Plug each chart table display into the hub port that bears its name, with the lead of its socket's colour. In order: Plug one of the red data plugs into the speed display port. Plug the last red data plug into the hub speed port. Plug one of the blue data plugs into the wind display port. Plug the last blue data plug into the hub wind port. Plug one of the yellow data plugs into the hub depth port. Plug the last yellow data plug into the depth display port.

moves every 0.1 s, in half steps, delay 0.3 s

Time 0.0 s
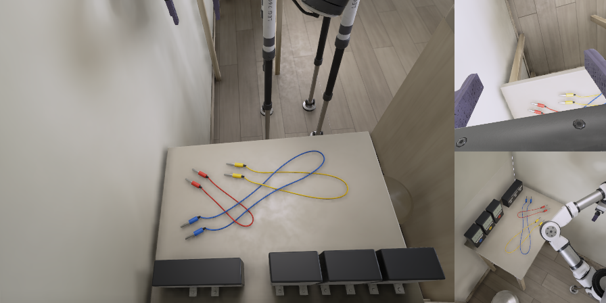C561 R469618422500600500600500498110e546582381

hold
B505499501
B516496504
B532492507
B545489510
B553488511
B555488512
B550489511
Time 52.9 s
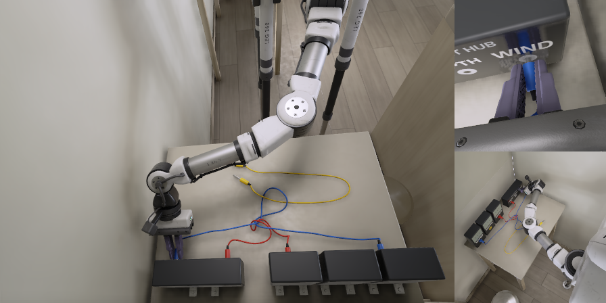C561 R445689273500572430400500500012e530636344

R500500500500500500500
hold
hold
hold
R498500499500500500510
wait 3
R499498502503500499500
R500498504506500501500
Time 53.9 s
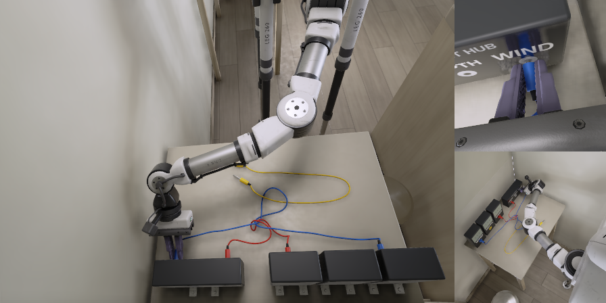C561 R445689273500571430400500501019e530636344

R500498504509498500500
R500498504509498500500
R497498505506500501500
R498500504504500500500
hold
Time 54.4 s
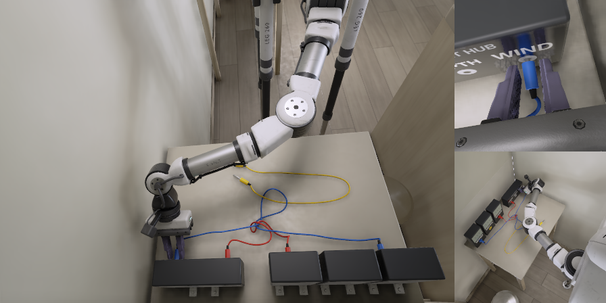C561 R444689274500575434400500500022e529636344

R500500500
hold
R500500500500500500478
R500500500
hold
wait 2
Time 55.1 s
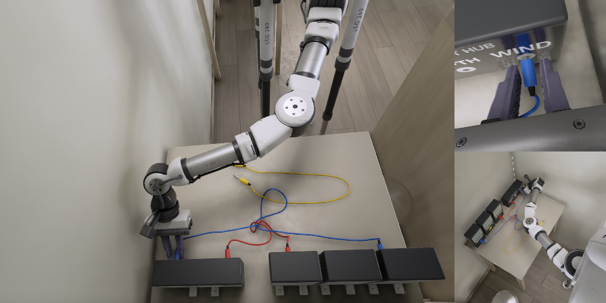C561 R444689274500577436400500500022e528635344

hold
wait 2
R496500494
R496500487499502502500
R496500482
R496500478
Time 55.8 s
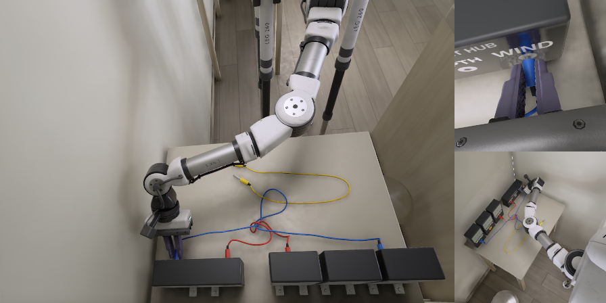C561 R445689274501577436400500499012e528635344

R497500476
R496500478
R497500476
R495500475
hold
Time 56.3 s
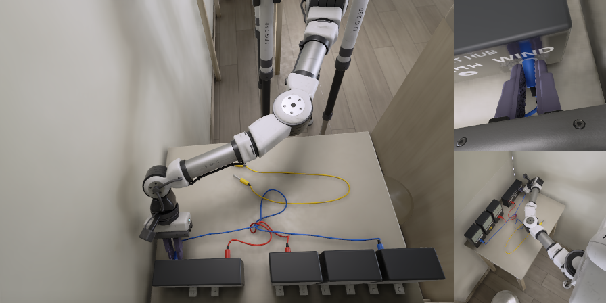C561 R445689273501578437400501499012e527635345

hold
R496500482
R496500489
R496500496
R496500503
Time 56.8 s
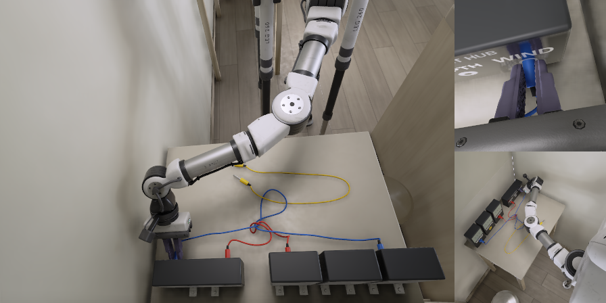C561 R445689273501578438400501499012e526635345

hold
R496500503
hold
hold
R496500504500500500518
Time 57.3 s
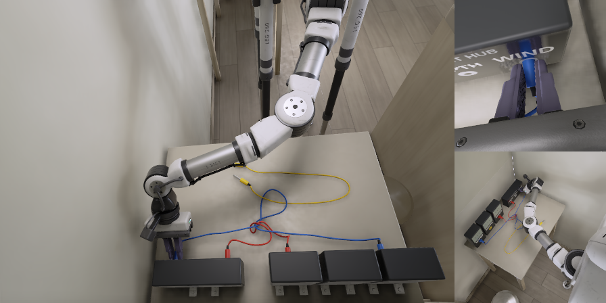C561 R445689273500577436400500500012e528635344

R496498504
R497488510
R501474521499502502500
R516452539499506502500
R535442549498512499500
R550452552501530498500
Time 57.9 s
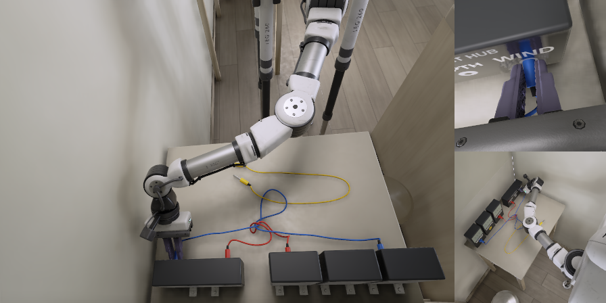C561 R445688273500577436400500500016e528635344

R560466555501546498500
R559476552501556498500
R551486546501562498500
R541494539501564498500
R536498536502564501500
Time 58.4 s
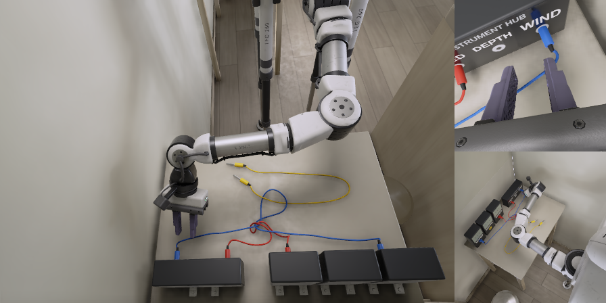C561 R455675287483576437403500526030e551632338

R535498533502566501500
R533500532500566500500
R531500531500566500500
R531502531501564498500
R536502532501564498500
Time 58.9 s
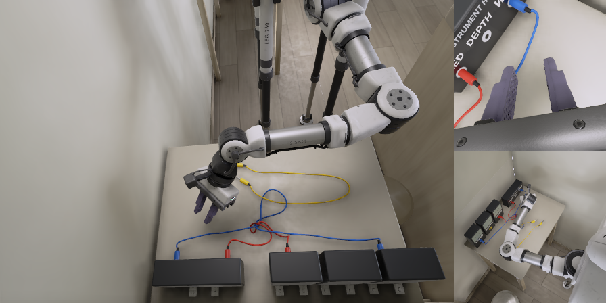C561 R466673297451576457434500575030e581632340

R536502532502564501500
R537504532502564501500
R540506536500566500500
R546508537500566500500
R553510541500564500500
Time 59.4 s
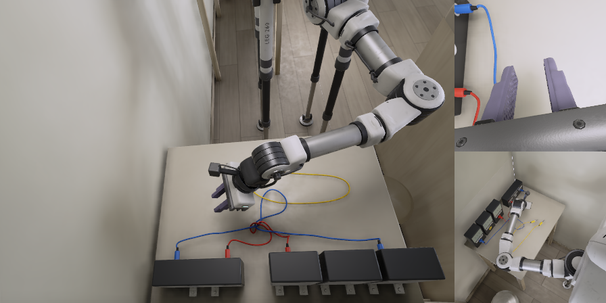C561 R475674306436576492487500599030e595633345

R564516546500562500500
R570524551501558498500
R566534547501546498500
R556540540499532497500
R536536527500518500500
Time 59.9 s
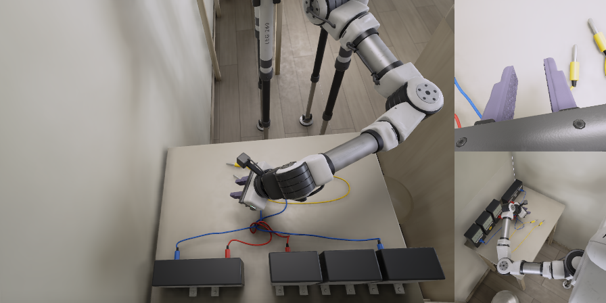C561 R489677317441576528543500590030e599639348

R515528514500506500500
hold
R500506500
hold
R500500500
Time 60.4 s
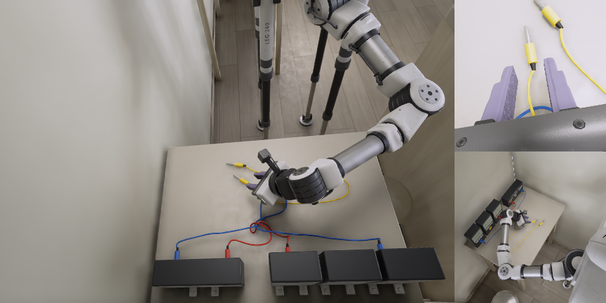C561 R499685324448576539561500580030e604644352

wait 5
R496506504
R488514510
R479524514
R474532516498498499500
R476536517
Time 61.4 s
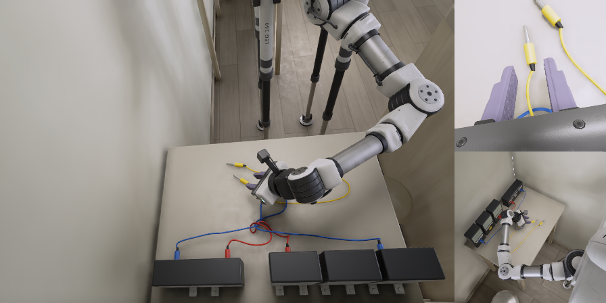C561 R498686325449576539561500580030e604645353

R479536514
R486528511
R493520505
hold
R500502500
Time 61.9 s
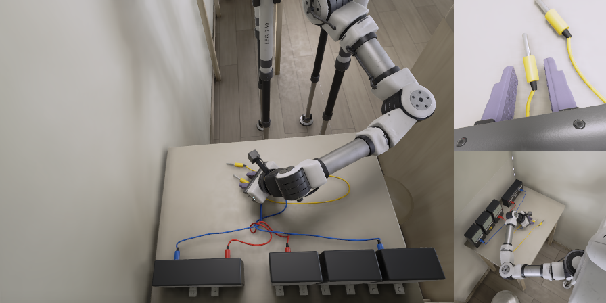C561 R493694329449577538560500580030e601648352

R500500500500500500470
hold
hold
hold
hold
hold
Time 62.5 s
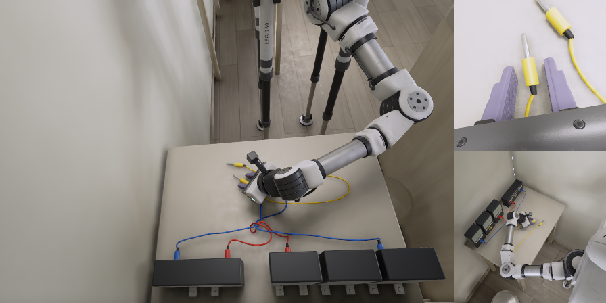C561 R492696329449577538560500580028e601650353

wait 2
R500486500
R496470498500498500500
R485452490500486500500
R471444481500472500500
R463448472500456500500
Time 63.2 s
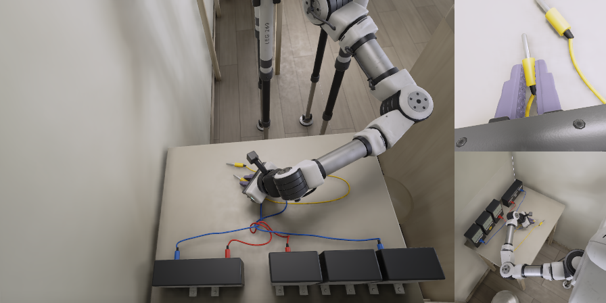C561 R492695329449577538560500580012e601649353

R458460468502446501500e504486497
R462472465501440503500
R465480467499440502500
R471486469500440500500
R474490471500440500500
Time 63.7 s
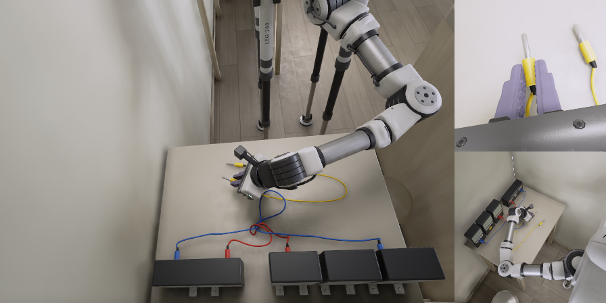C561 R485683324440577522533499594012e601643351

R477494470500440500500e489486490
R479496471500440500500e477500488
R479498471500438500500
R481496470499438502500
R483496471499438502500
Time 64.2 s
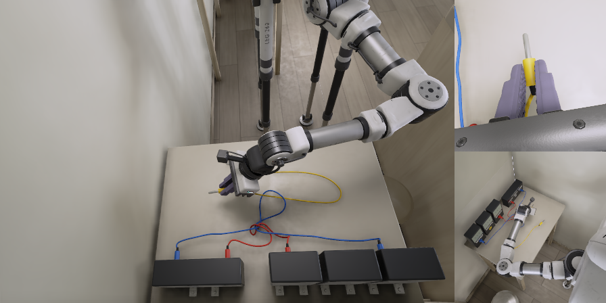C561 R477679315437577487479500598012e601638349

R483498471500438500500
R482500469500438500500
R482500469500440500500
R481502466500440500500
R481504463500440500500
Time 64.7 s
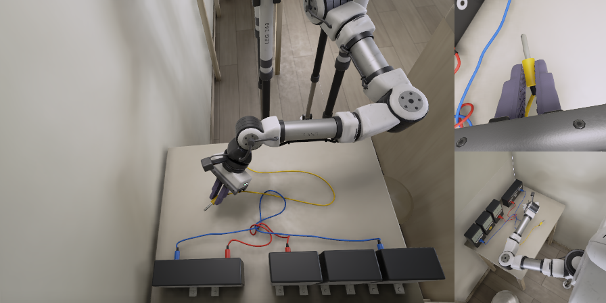C561 R472678308454577455430500571012e589640344

R475506456499440502500
R473508448499444502500
R474514440500456500500
R480516438498472499500
R489514452498488499500
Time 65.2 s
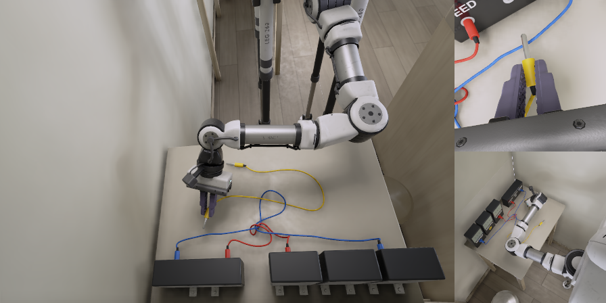C561 R466679298484577438403499524012e566641340

R496508469
R499504484
hold
hold
hold
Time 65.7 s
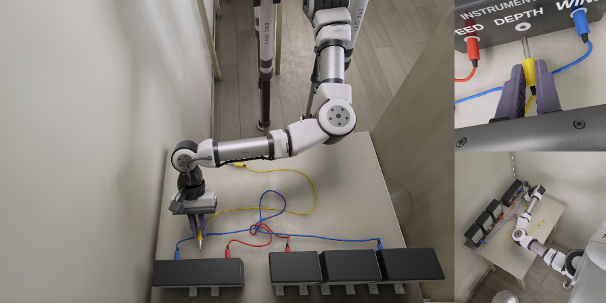C561 R462683285500577436400500501012e551641340

R501508498502500501500
R502516496504500500500
R503520495
R502520492
R500516491
R499510488
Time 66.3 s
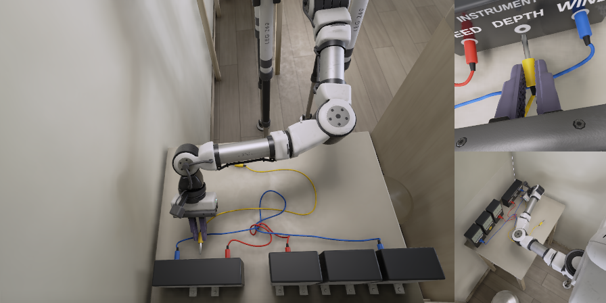C561 R462685284499577437400500501012e551641340

R500504487
R501502485
R500500482
R499500479
R500498478
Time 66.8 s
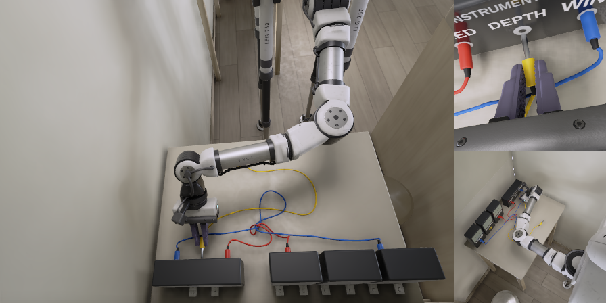C561 R462689281499578437400500501012e550642341

R499498475
R499498466499500502500
R499498462
R501498462
R501500458
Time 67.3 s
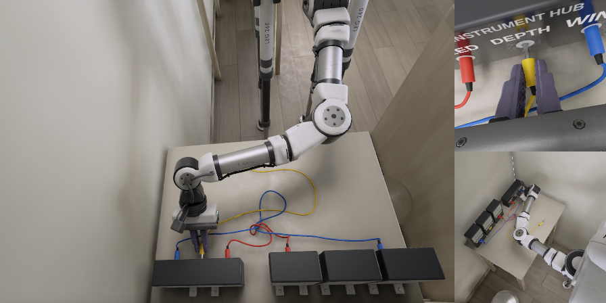C561 R462689276500579438400500501012e548641341

R501500458
R501498462
R500498473
R500498482
R500498491
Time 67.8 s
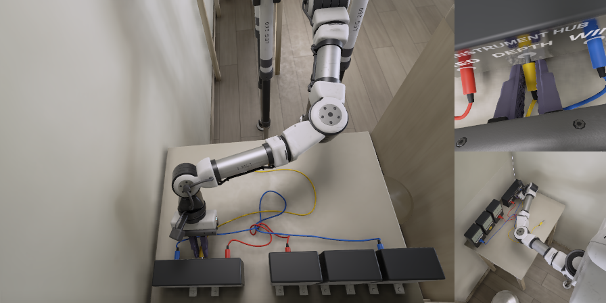C561 R462689274500580441400501501013e547640341

R501498498
hold
R501498498
hold
hold
